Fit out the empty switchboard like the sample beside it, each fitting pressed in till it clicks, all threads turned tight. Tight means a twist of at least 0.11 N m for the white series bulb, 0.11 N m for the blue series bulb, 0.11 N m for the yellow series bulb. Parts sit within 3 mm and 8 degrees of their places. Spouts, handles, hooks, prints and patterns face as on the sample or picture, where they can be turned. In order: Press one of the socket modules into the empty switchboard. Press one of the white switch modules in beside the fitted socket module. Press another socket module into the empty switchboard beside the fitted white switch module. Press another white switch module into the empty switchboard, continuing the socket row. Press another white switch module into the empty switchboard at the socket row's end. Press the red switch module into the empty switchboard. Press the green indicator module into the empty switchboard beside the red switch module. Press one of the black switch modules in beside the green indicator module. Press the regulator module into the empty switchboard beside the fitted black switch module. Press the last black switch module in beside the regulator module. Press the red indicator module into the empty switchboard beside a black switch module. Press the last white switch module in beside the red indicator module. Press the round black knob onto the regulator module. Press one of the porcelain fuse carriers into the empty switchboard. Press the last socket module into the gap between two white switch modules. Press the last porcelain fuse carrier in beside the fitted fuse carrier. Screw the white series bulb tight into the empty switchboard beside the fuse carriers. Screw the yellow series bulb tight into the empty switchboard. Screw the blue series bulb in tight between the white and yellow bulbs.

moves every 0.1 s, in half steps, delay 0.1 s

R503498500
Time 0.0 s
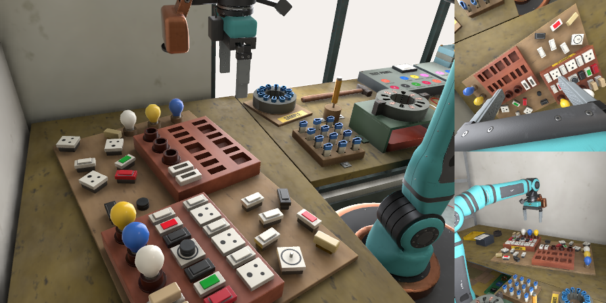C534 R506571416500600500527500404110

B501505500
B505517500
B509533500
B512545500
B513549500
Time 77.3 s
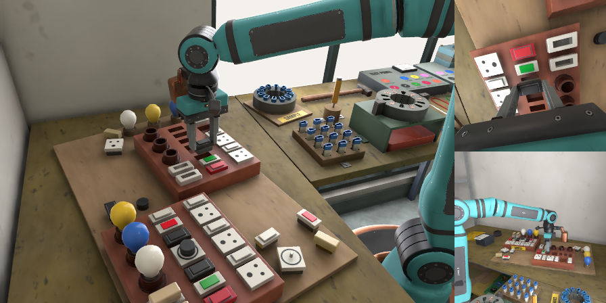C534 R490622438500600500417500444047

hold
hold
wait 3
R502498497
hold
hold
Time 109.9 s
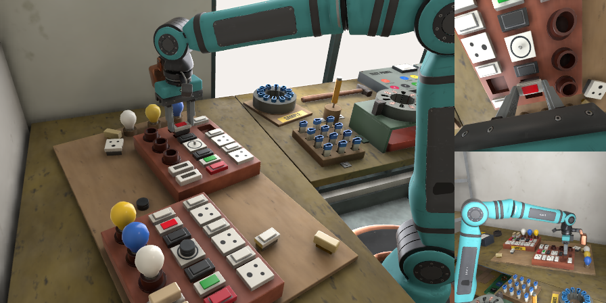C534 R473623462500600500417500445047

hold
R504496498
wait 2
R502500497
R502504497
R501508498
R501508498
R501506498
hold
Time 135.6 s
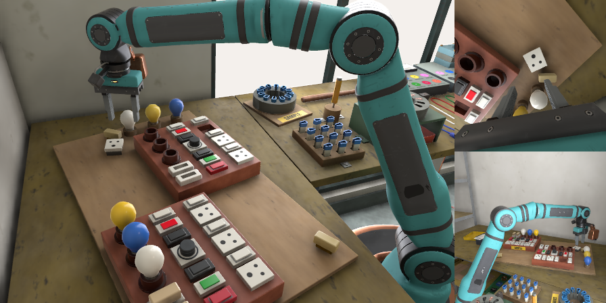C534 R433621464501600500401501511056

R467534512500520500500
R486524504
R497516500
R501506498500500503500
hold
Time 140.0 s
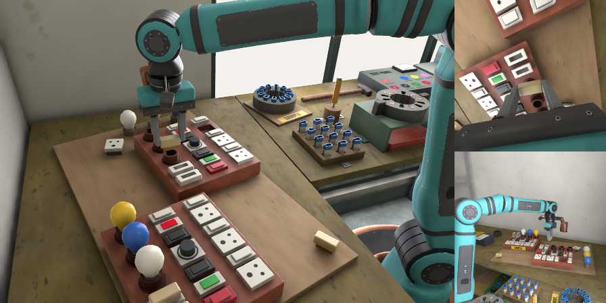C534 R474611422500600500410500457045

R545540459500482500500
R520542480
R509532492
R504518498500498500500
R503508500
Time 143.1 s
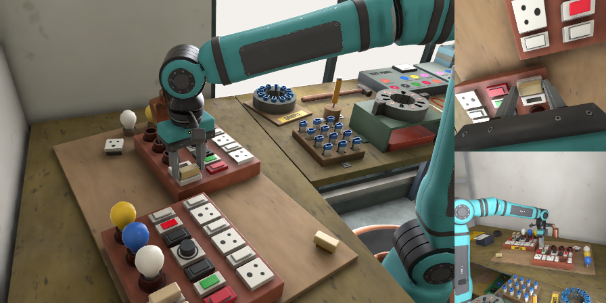C534 R483623413500600500418500443055

R503496500
hold
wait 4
R503480500
R499462502499498502500
R480450515499488502500
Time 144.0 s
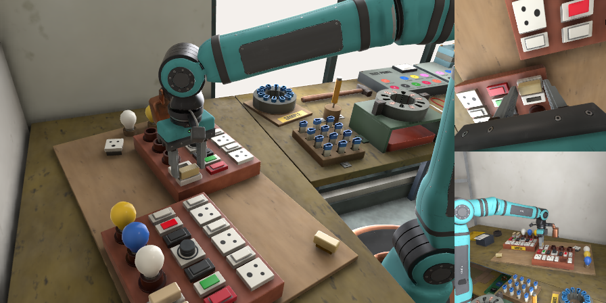C534 R483621413500600500418500443053

R457454535500474500500
R430474554500458500500
R411492568500446500505
R402506576500440500500
R400512579500438500500
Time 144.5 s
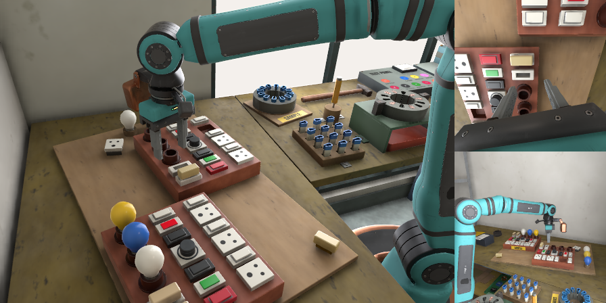C534 R468616424500600500439500421058

R400514579500438500500
R400514579502438501500
R400514579502438501500
R400516579502438501500
R401518577499438502500
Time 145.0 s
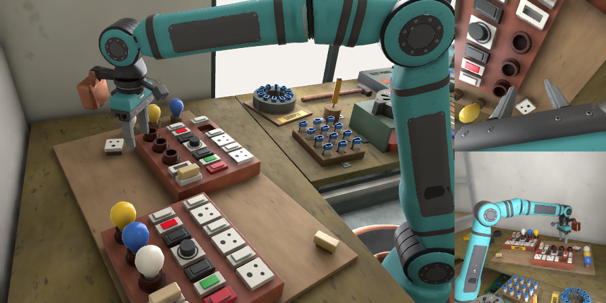C534 R446620441501600500481500402058

R404522574499440502500
R422528561500450503500
R444532542502464501500
R471530523502480501500
R487522510
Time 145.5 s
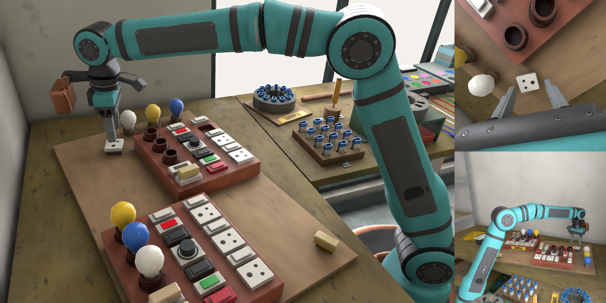C534 R430625453500600500514500401058

R498516503
hold
R503502500
hold
hold
R503506500
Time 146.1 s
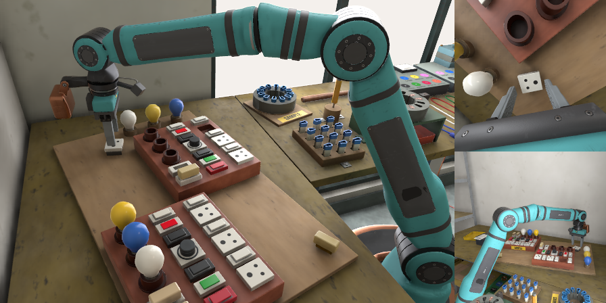C534 R429629454500600500516500401058

R503516500
R503524500
R503526500
R504520498
R504514498
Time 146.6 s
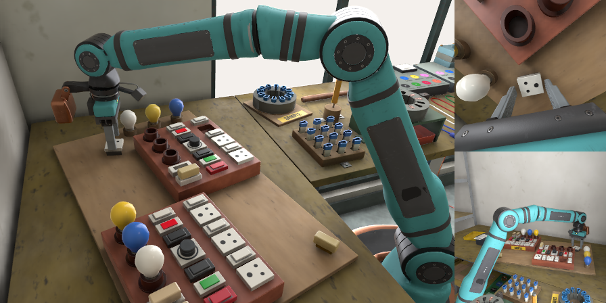C534 R429632454500600500516500401058

hold
R501500498
hold
R501496498500502500478
hold
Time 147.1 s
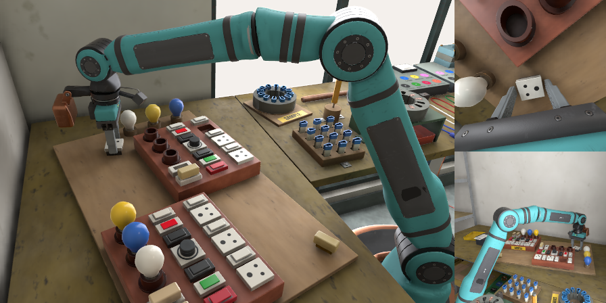C534 R430635454500600500516500401058

hold
hold
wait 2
R503480500
R503460500
R503432500
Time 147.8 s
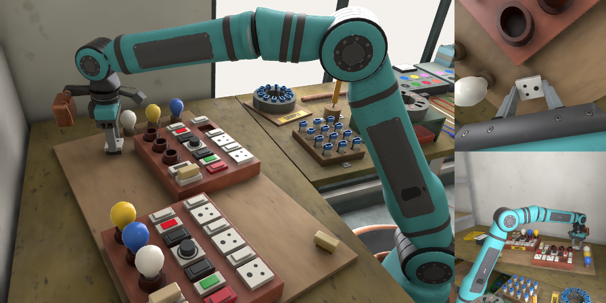C534 R430632454500600500515500401047

R510414500500502500500
R539410508500520500500
R576422519500540500500
R610446528500558500500
R629470533500566500500
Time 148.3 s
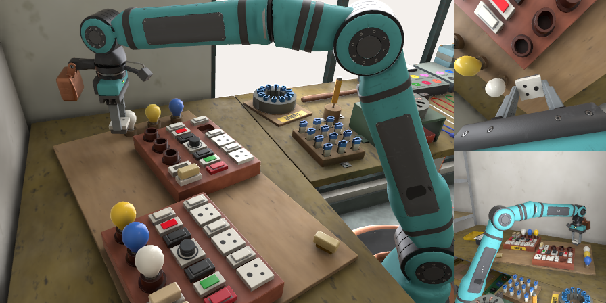C534 R437617456500600500501500400047

R638486535500572500500
R641492534501574498500
R641492534501574498500
R641494534501574498500
R638500535501572498500
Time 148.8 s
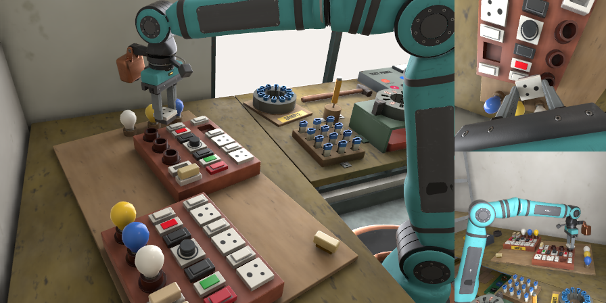C534 R469615465500600500444500417047

R632510533501570498500
R604526526501554498500
R569538516500536500500
R534538509
R513530503
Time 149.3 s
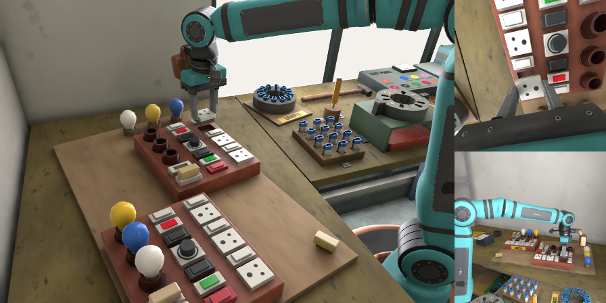C534 R489620470500600500418500442047

R506518499
R503508500
hold
hold
R501498498
hold
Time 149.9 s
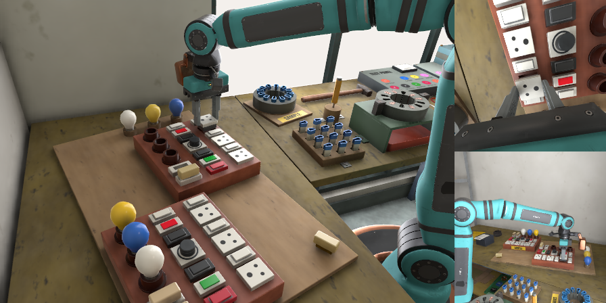C534 R490623470500600500418500443047

hold
R504502498500502500500
R507504498
R507508498
R504508498
hold
R501502498
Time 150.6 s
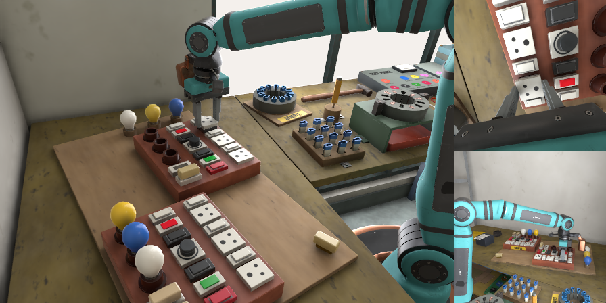C534 R490625470500600499417500444047

hold
hold
hold
R503510500
R503522500
R503530500
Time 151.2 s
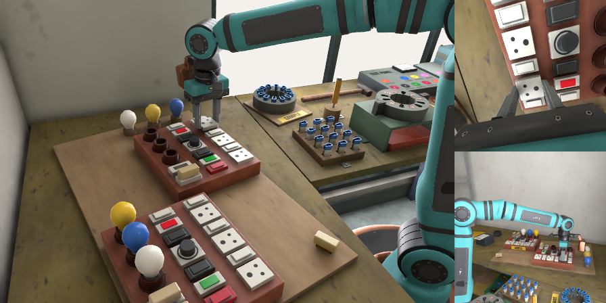C534 R490626470500600500417500444047

R501528498
R501526498
R501528498
hold
hold
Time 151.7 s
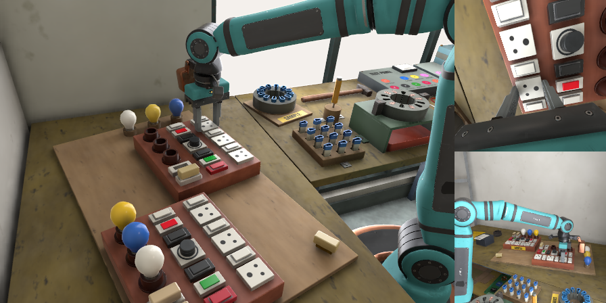C534 R490628470500600500417500444047

hold
R501512498
R501498498500500500500
R503496500
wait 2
R503496500500500500510
R501496498500500500508
hold
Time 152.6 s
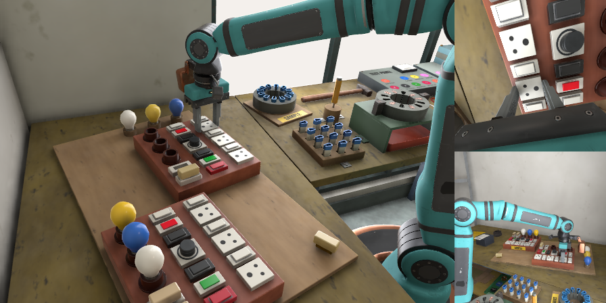C534 R490628470500600500417500444057

hold
hold
hold
R503480500
R507464495500502500500
R524454466500512500500
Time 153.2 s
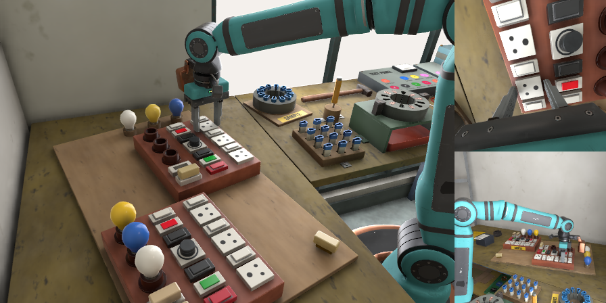C534 R490627470500600500417500444055

R546458432500524500500
R565472401500536500500
R576486387500542500500
R580496382500544500500
R581498381500544500500
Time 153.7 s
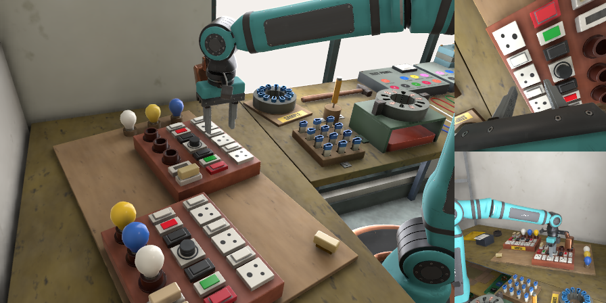C534 R501621453500600500407500463055

R581498381500544500500
R581500381500544500500
R581500381498544499500
R581500378498544499500
R581500378498544499500
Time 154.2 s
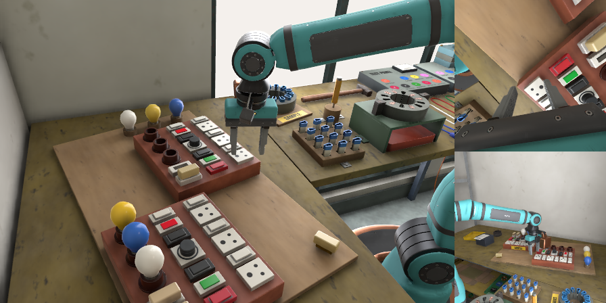C534 R518621428500600501400500495055

R581500378498544499500
R581500381497544500500
R581500381497544500500
R581500381498544499500
R579500379498544499500
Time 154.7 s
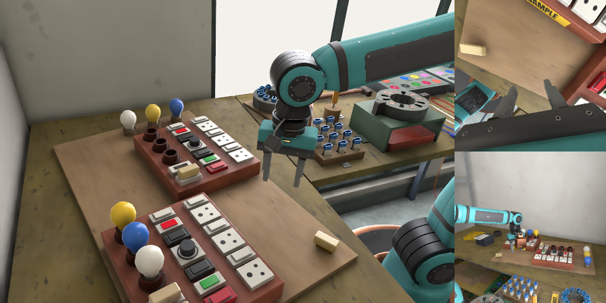C534 R535622402500600501404499528055

R579502379498544499500
R579506384497542500500
R567516402497536500500
R550524427498526499500
R529528457498516499500
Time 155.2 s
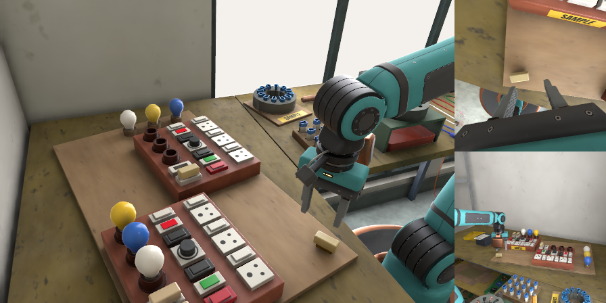C534 R551623378499600501417499556055

R514526478
R506518492
hold
hold
R500500500
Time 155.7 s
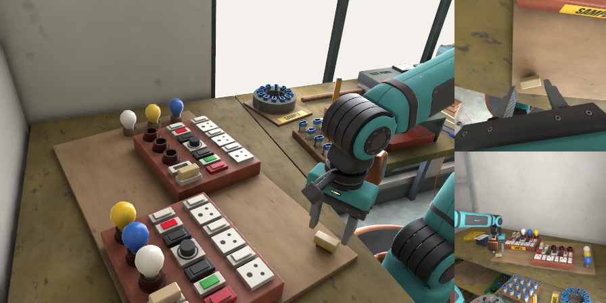C534 R554628374500600500420500560055

hold
hold
R502498501
hold
R502498504
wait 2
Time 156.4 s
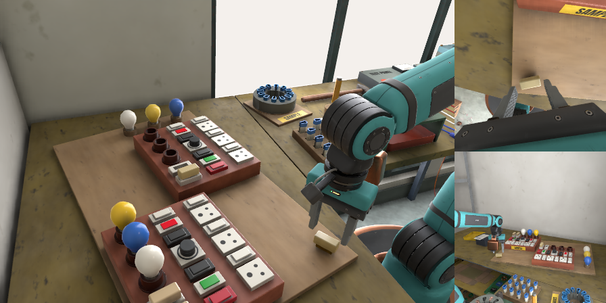C534 R554628375500600500420500560055

hold
R502508501
R502516501
R503526502
R502528501
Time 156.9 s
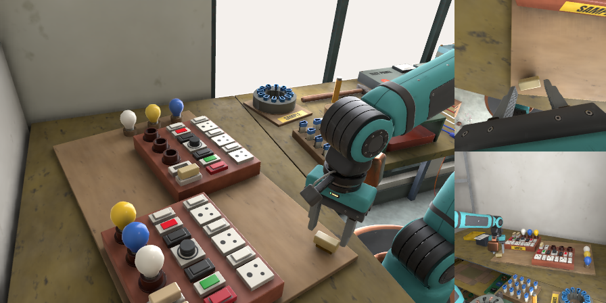C534 R554630375500600500420500560055

R502524501
R502516501
hold
hold
hold
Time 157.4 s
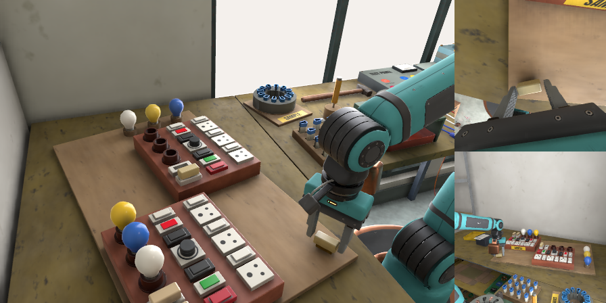C534 R554634375500600500420500560055

R501498498500500500479
hold
hold
R502498501
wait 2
R502482501
R496468505500498500500
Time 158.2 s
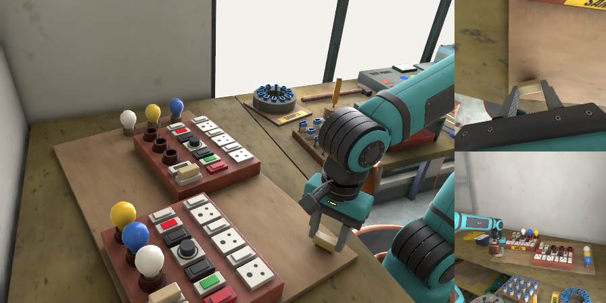C534 R554634375500600500420500560045

R468456521500484500500
R438456540500470500500
R410460556500458500500
R399464563500452500500
R394468567502450501500
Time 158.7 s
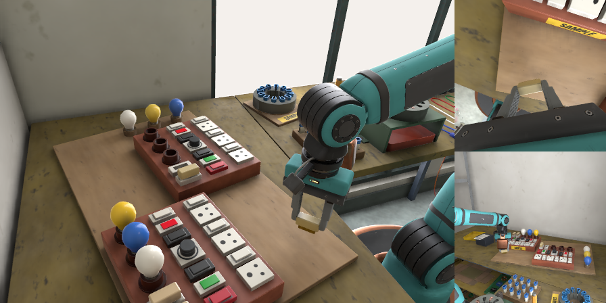C534 R543626382501600499411501545045

R393468568502450501500
R393468568500450503500
R392468570500448503500
R392468570500448503500
R390468569502448501500
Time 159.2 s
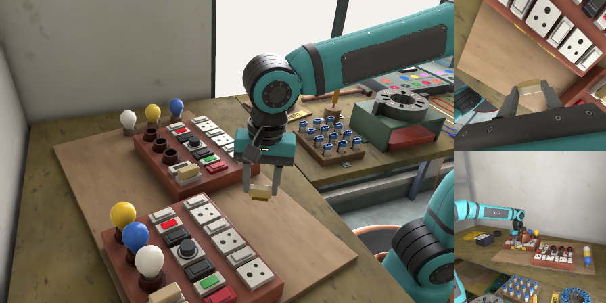C534 R520620396501600499400501508045

R391468567502450501500
R391468567502450501500
R394468567502450501500
R393470568502448501500
R394480567500448503500
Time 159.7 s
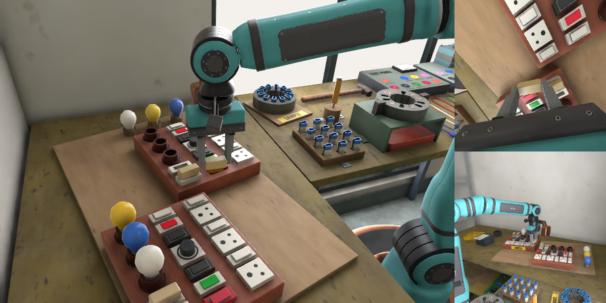C534 R493612412501600500406501467045

R399496563500452503500
R425520548500464503500
R454538530502478501500
R483540512
R496532502
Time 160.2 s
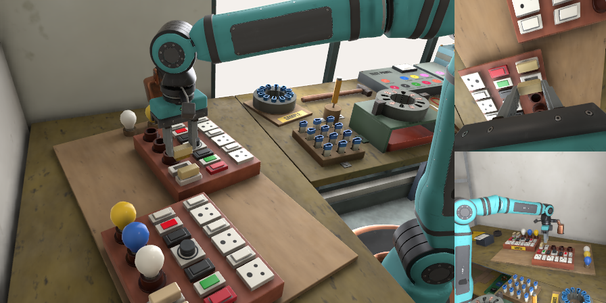C534 R478616421500600500417500445045

R501518498
R501510498500500500500
hold
hold
hold
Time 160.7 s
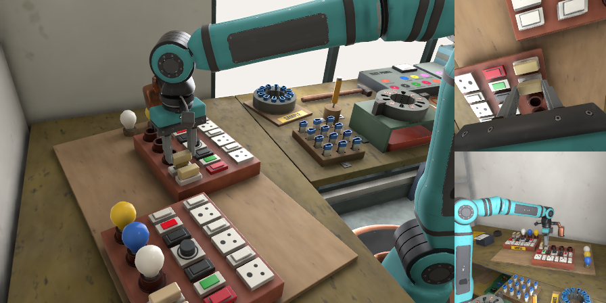C534 R478620421500600500417500444045

hold
hold
hold
R502496497
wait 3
R500502500
R500506500
R500510500
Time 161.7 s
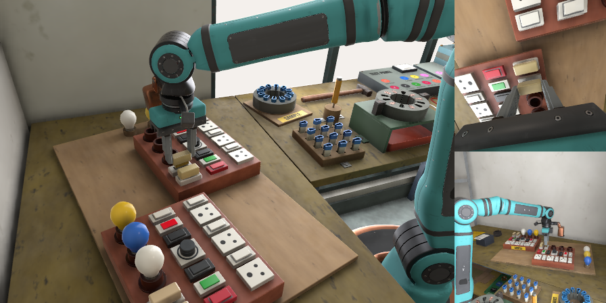C534 R478620421500600500417500444045

R502510501
hold
hold
hold
R502512497
R501524498
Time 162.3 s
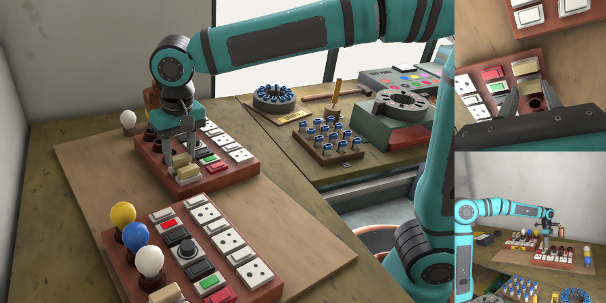C534 R478622421500600500417500444045

R501530498
R503528500
R504524498
R502526497
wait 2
R501512498
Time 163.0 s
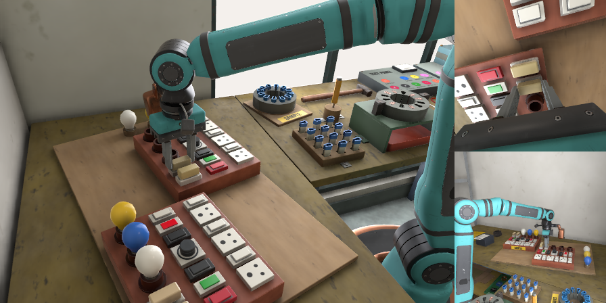C534 R478624421500600500417500444045

R503498500
R503496500
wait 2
R502496497500500500510
R502496497500500500508
hold
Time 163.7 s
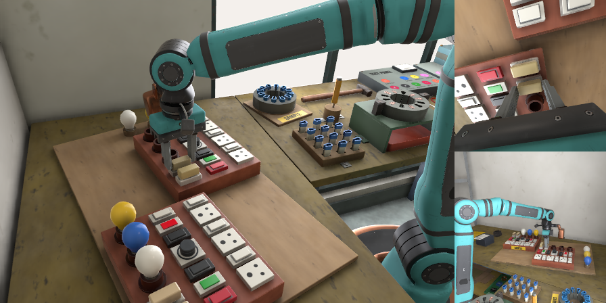C534 R478624421500600500417500444054

R503496500
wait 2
R503480500
R499462502500498500500
R490442515500486500500
R478438531500470500500
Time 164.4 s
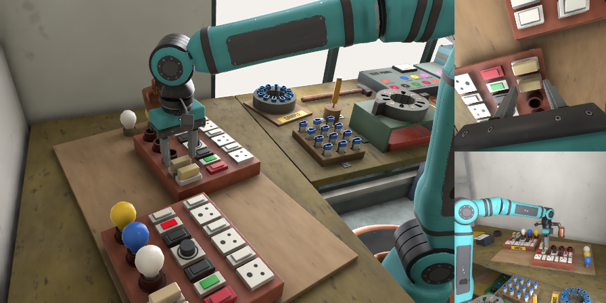C534 R478620421500600500417500444053

R458452556500448500500
R444470575500430500503
R432488589500418500500
R429496594500412500500
R429498594500412500500
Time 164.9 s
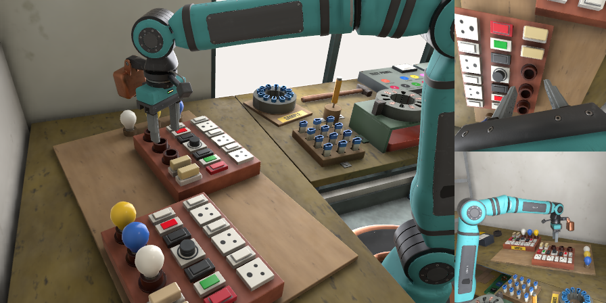C534 R465612437500600500456500410056

R430498592500412500500
R430498592502412501500
R430500592502412501500
R432500594502412501500
R429500594500412500500
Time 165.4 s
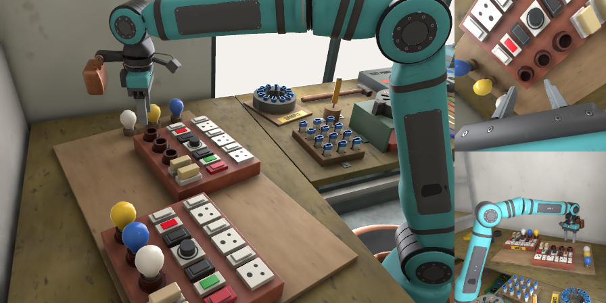C534 R451613455500600500514500401056

R429500594500412500500
R431506591500414500500
R445514574500428500500
R461522553500448503500
R479524530502470501500
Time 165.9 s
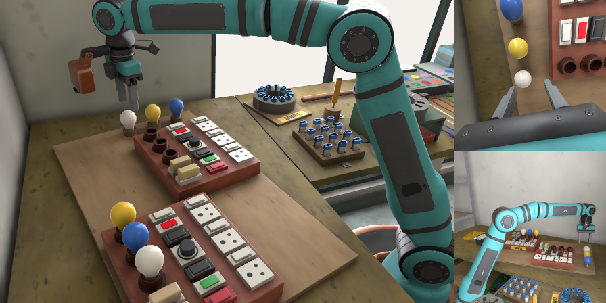C534 R435615475501600500571499429056

R492522514502486501500
R498514503
R500508500
R501502498
hold
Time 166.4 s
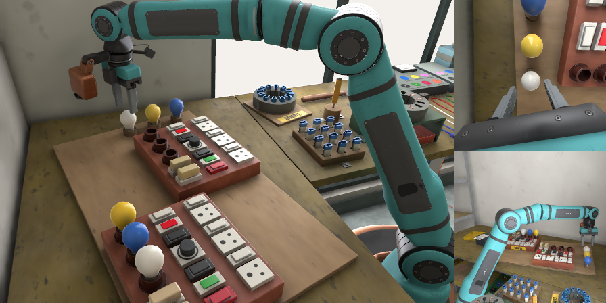C534 R434619477500600500575500434056

hold
hold
R504506498
R506516499
R506530499
R503536500
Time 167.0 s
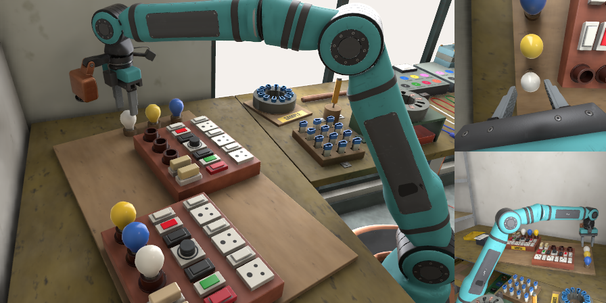C534 R434621477500600500575500434056

R501536498
R501528498
R503518500
R503510500
hold
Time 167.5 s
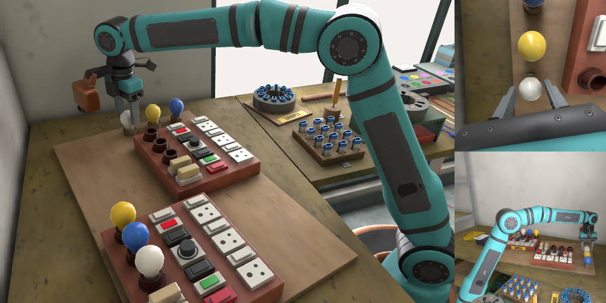C534 R434628477500600500575500434056

hold
hold
R501496498500500500486
hold
hold
hold
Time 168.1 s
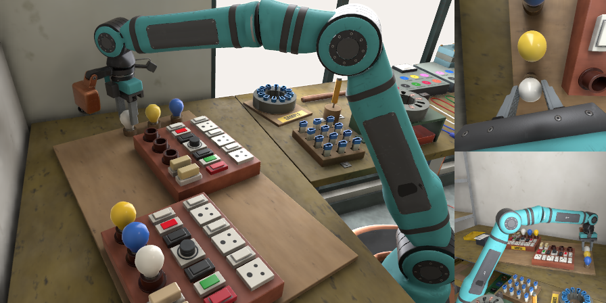C534 R434629477500600500575500434044

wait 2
R504478498
R504456498500498500500
R508422493500492500500
R514404486500482500500
R530412462500458500500
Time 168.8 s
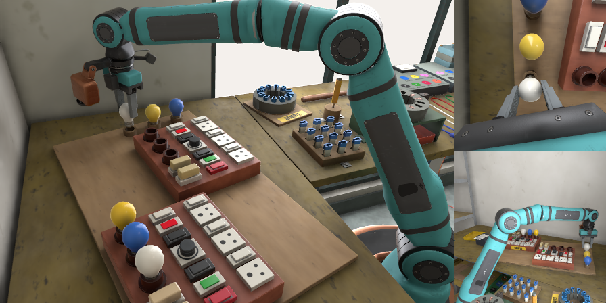C534 R435618476500600500578500437044

R548434441500432500500
R559458424500412500500
R566472419500404500500
R567478418500402500500
R567480418498402499500
